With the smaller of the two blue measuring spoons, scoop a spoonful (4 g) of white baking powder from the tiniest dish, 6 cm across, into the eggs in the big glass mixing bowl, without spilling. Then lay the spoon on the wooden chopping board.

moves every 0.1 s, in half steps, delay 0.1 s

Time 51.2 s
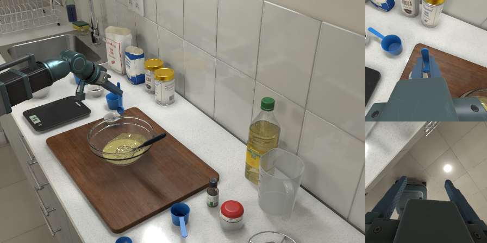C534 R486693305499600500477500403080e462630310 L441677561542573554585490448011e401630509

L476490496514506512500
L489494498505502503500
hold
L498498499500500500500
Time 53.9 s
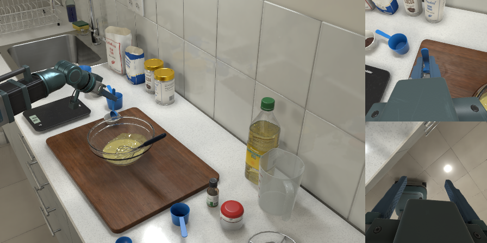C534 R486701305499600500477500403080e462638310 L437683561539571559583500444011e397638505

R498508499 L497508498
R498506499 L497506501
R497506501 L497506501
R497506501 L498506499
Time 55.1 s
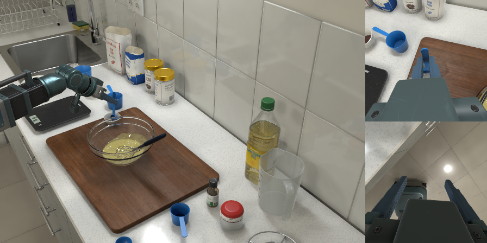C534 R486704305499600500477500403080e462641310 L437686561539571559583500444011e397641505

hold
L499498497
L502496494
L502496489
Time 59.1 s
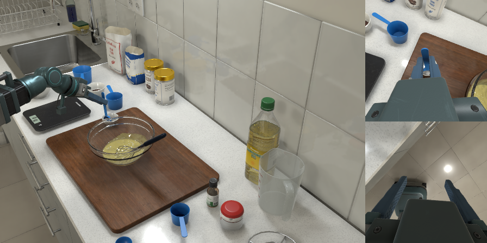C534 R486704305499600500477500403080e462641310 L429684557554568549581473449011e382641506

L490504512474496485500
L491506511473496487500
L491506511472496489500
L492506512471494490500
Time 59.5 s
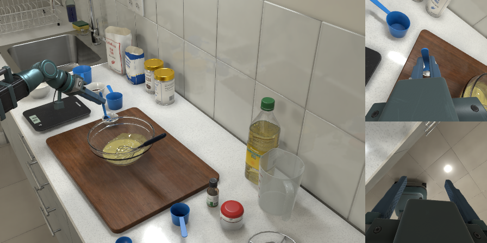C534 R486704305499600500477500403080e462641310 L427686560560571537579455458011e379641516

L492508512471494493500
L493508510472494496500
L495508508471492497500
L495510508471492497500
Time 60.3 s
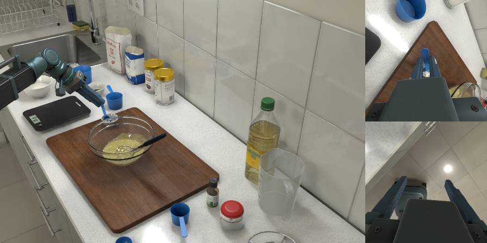C534 R486704305499600500477500403080e462641310 L425690564561578512579440490011e379641533

L497510505471492507500
L498510503472494510500
L498510503472496510500
L498508503473496511500
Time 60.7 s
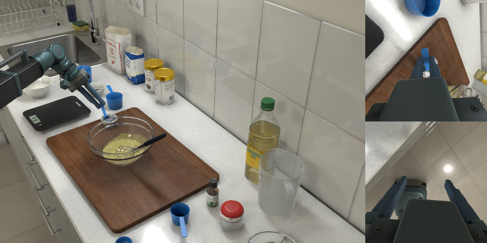C534 R486704305499600500477500403080e462641310 L425693565555583495583445509011e383641547

L499506502474496514500
L500506500476498515500
L498504499476500515500
L498500499477500513500
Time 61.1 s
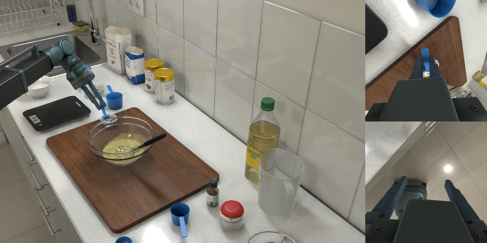C534 R486704305499600500477500403080e462641310 L425695566546586480588457521011e388641557

L499498502478500515500
L501496503480500513500
L501494503481498511500
L497490501483492508500
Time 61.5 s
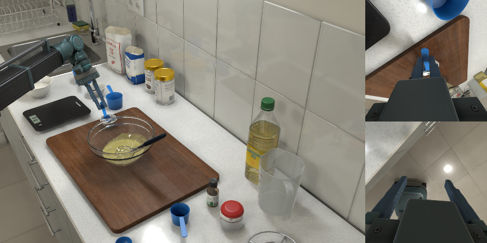C534 R486704305499600500477500403080e462641310 L426695567537586466592471527011e394641566

L494488498482488505500
L489484498482484505500
L488484497480482506500
L489482495480480506500
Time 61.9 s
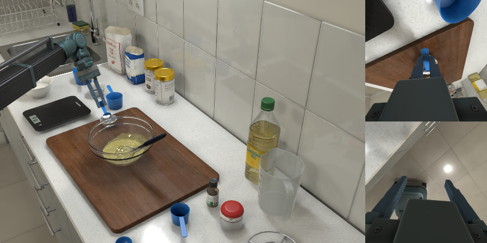C534 R486704305499600500477500403080e462641310 L424693567537583458590480540011e392641570

L490482493478482507500
L491480492478482507500
L492482495478484507500
L493486496487490506500
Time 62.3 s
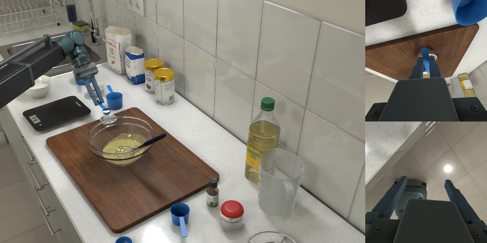C534 R486704305499600500477500403080e462641310 L423690566539578450584493554011e390641574

hold
hold
hold
hold
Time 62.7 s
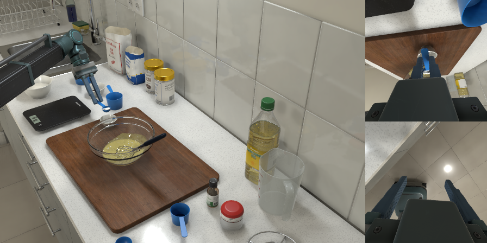C534 R486704305499600500477500403080e462641310 L422689565539576448582497557011e390641574

hold
L510490488498498496500
L524482475493498493500
L535474461488496490500
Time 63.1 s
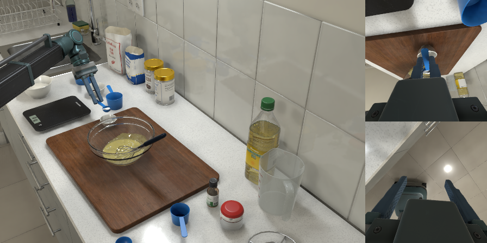C534 R486704305499600500477500403080e462641310 L424688564541575448582496558011e391641573

L545466450485496486500
L553460437482498483500
L557456425480500482500
L552456417483504482500
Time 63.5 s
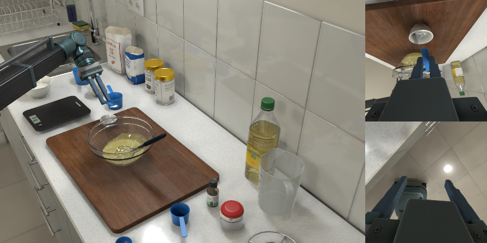C534 R486704305499600500477500403080e462641310 L435682552548564440580495560011e396641565

L544460414490508479500
L537468419501516472500
L531476427512522467500
L525484452521522464500
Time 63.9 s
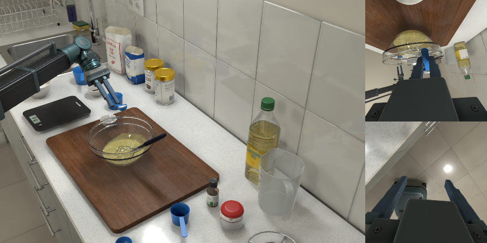C534 R486704305499600500477500403080e462641310 L444675536553554434583486554011e400641555

L521490475527520463500
L519492493530520462500
L516494501531518463500
L514494504531518463500
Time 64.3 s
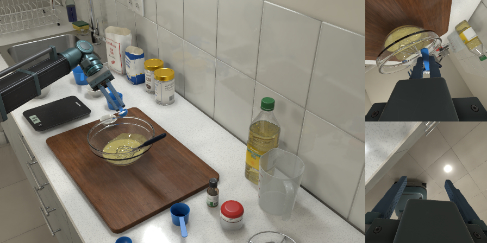C534 R486704305499600500477500403080e462641310 L450673529557551436581450532011e402641548

L512494503533520464500
L512496503532520466500
L512496500532520466500
L510494499532522466500
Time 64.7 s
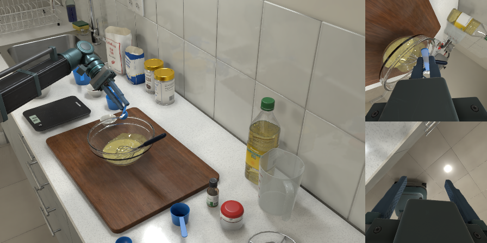C534 R486704305499600500477500403080e462641310 L453673530561550438569428509011e403641547

L508494498532522466500
L509494497534522467500
L509494494533522469500
L505492492531524468500
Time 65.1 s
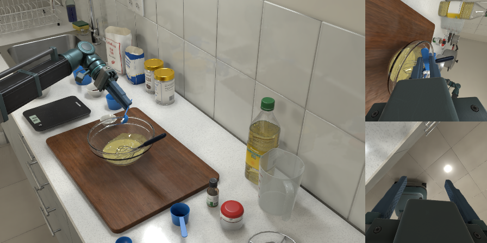C534 R486704305499600500477500403080e462641310 L455672530563549440547414479011e404641546

L504492491531524468500
L502492489532524466500
L502490487532524466500
L500486486530524465500
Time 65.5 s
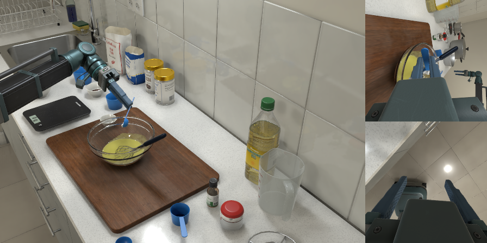C534 R486704305499600500477500403080e462641310 L457671528564548440519414452011e404641544

L497484486529524464500
L494480487527524463500
L492476487525524462500
L490472486524522460500
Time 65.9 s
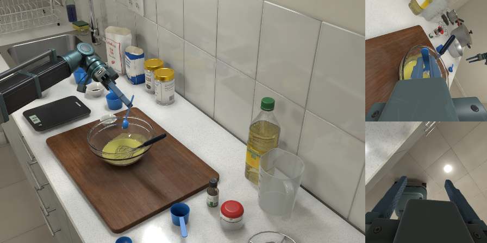C534 R486704305499600500477500403080e462641310 L457668525566542438482429432011e403641543

L487466487522520459500
L483460489519520457500
L482452491516518453500
L481444492513514451500
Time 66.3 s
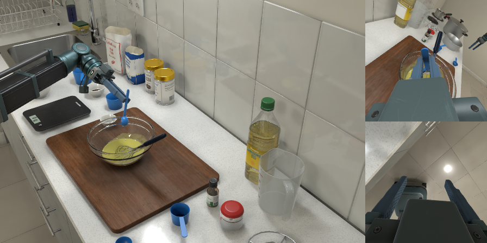C534 R486704305499600500477500403080e462641310 L454661523568531433451451428011e400641543

L477436492509512451500
L476428496504510450500
L478424497502506449500
L478428497502504453500
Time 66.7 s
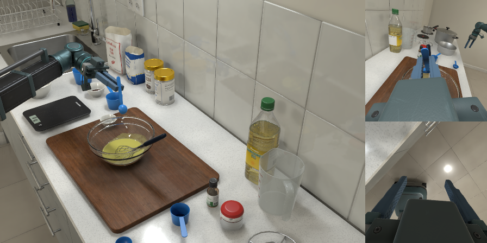C534 R486704305499600500477500403080e462641310 L450647522570510429432478430011e395641544

L479436498500502460500
L484450499498502470500
L487462498498502477500
L491478499499500487500
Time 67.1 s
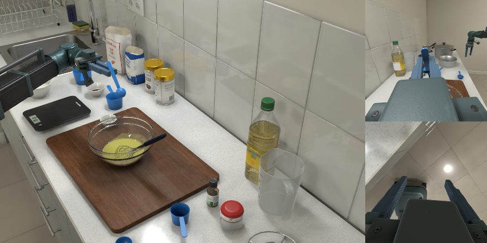C534 R486704305499600500477500403080e462641310 L446636522568491428427497432011e393641545

L496490499
hold
hold
hold
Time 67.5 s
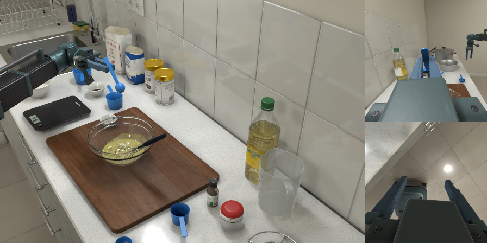C534 R486704305499600500477500403080e462641310 L446634522568488428427499431011e393641545

hold
R498488499e500490500 L497488498e500490500
R498472499e500474500 L497472498e500474500
R497458501e500462500 L498458499e502462501
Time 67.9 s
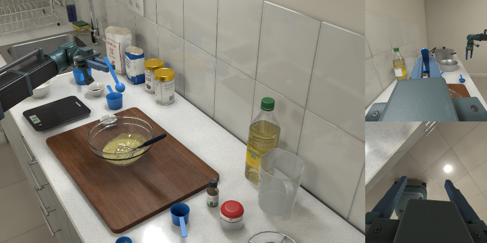C534 R486702305499600500477500403080e462639310 L446633522568488428427499431011e393639545

R497456501e500458500 L498456499e502458501
R498466499e500468500 L497466498e500468500
L497482498
hold
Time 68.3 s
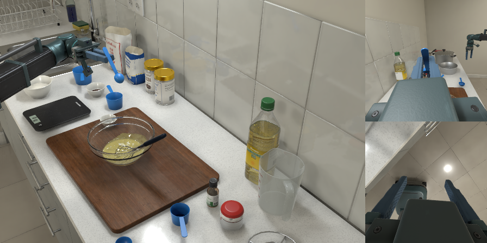C534 R486695305499600500477500403080e462632310 L446625522568488428427499431011e393632545

R498498499
hold
hold
L509508504499494509500
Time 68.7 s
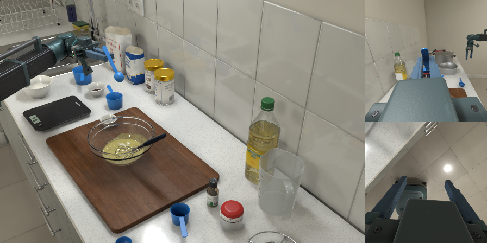C534 R486695305499600500477500403080e462632310 L446625522568488428427499431011e393632545

L523522508497488519500
L536536514493482529500
L545550522491474539500
L548566532491466547500
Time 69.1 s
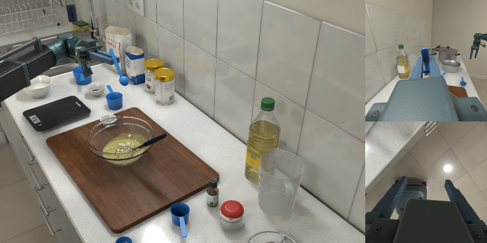C534 R486695305499600500477500403080e462632310 L451630524575496434434488426011e393632543

L549578539490458551500
L540584548491452549500
L527586554494450549500
L512584558496446546500
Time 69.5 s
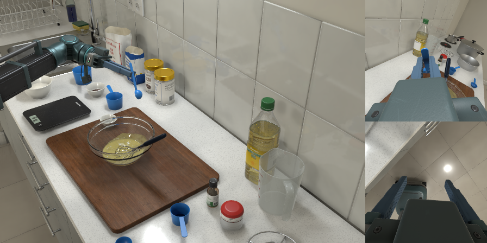C534 R486695305499600500477500403080e462632310 L462646533588522458467463413011e395632537

L498580561500444543500
L480576559505442539500
L463570557508442539500
L441560550515442536500
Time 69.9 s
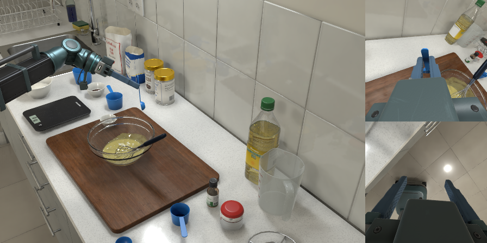C534 R486695305499600500477500403080e462632310 L462664546586550494518460410011e396632528

L425548542520444535500
L415534528524452533500
L413522519525462531500
L426510511521474523500
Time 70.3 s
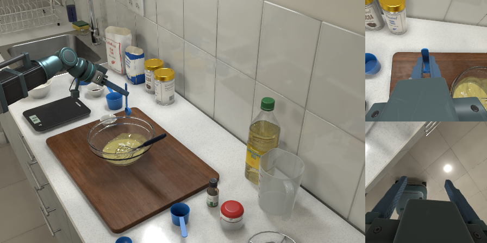C534 R486695305499600500477500403080e462632310 L445676556562569538563485424011e393632510

L443504506515482517500
L467500502510490511500
hold
hold
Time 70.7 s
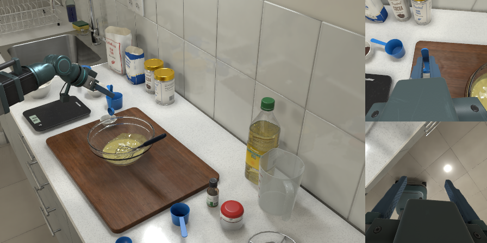C534 R486695305499600500477500403080e462632310 L436677558549571551572500431011e391632505

hold
L498498499
hold
L497498501
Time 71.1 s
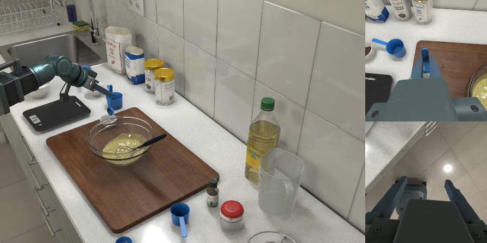C534 R486695305499600500477500403080e462632310 L436677558549571551572500431011e391632505

hold
hold
hold
R498502499 L498502499
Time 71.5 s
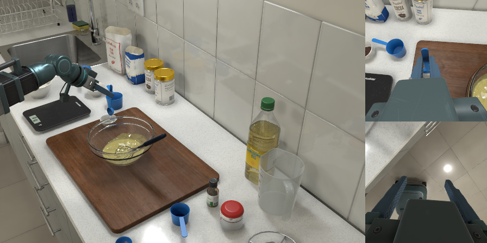C534 R486695305499600500477500403080e462632310 L436677558549571551572500431011e391632506

R498516499e500518500 L498516499e499518502
R498532499e500534500 L498532499e499534502
R498538499e500542500 L498538499e499542502
R498534499e500536500 L498534499e499536502
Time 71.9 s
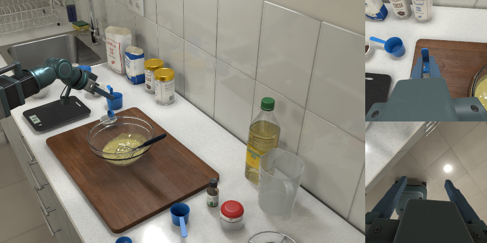C534 R486700305499600500477500403080e462638310 L436682558549571551572500431011e391638506

R497518498e500520500 L498518499e499520502
hold
R497496501
hold
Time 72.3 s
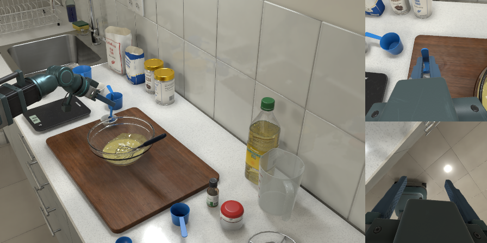C534 R486704305499600500477500403080e462641310 L436686558549571551572500431011e391641505

hold
hold
hold
L497498498
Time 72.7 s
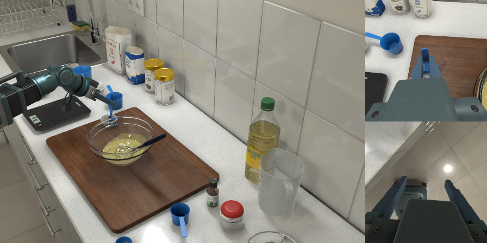C534 R486704305499600500477500403080e462641310 L436686558549571551572500431011e391641505

L497498493
L498498489498500499500
L499498487
L496498488
